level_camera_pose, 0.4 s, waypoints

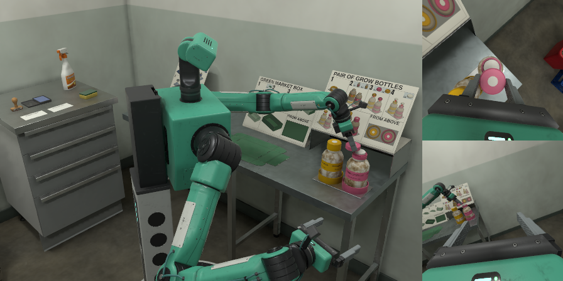R 314 703 848, 80 7 60, 59 12 -80, 110. L 556 754 1470, 41 91 -5, -13 0 -99, 57. Base. Camera 968, -1 44 90, 100 2 0
R578676462580507560559512420110 L639688618541591495487500401057 B500500500

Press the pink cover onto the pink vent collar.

L644689618541591495487500401042
